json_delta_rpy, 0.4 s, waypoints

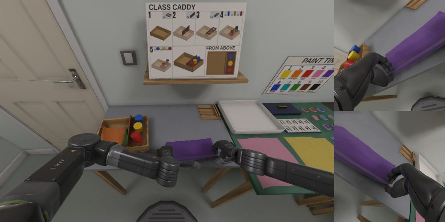R 368 -264 24, 5 2 -100, 99 12 5, 11, tips 16 36 123, 23 62 125, 6 61 125, -10 42 58, -22 40 53. L 342 -13 24, 6 -1 -100, -99 -8 -5, 10, tips 16 -36 123, 24 -61 125, 6 -61 125, -10 -41 59, -22 -40 53. Base. Head 0 42. Camera 93 -2 611, 72 0 -70, 0 -100 0

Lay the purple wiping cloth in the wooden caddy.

{"right": {"position": {"x": -9.3, "y": -1.1, "z": 2.5}, "rotation": {"roll": 0.1, "pitch": 0.2, "yaw": 0.1}, "grip": 0.37, "thumb": {"thumb_x": -0.4, "thumb_y": -14.2, "thumb_z": 1.0}, "index": {"index_x": 1.0, "index_y": 10.0, "index_z": 0.0}, "middle": {"middle_x": 0.0, "middle_y": 10.8, "middle_z": 0.3}, "ring": {"ring_x": 0.0, "ring_y": -1.2, "ring_z": 5.1}, "little": {"little_x": 0.9, "little_y": -0.6, "little_z": 3.9}}, "left": {"position": {"x": -9.5, "y": -1.1, "z": 2.3}, "rotation": {"roll": -0.1, "pitch": 0.0, "yaw": 0.0}, "grip": 0.37, "thumb": {"thumb_x": -0.3, "thumb_y": 14.9, "thumb_z": 1.3}, "index": {"index_x": -0.2, "index_y": -11.1, "index_z": -0.4}, "middle": {"middle_x": -0.2, "middle_y": -10.9, "middle_z": 0.0}, "ring": {"ring_x": 0.0, "ring_y": 0.9, "ring_z": 6.2}, "little": {"little_x": -0.2, "little_y": 0.4, "little_z": 5.2}}}
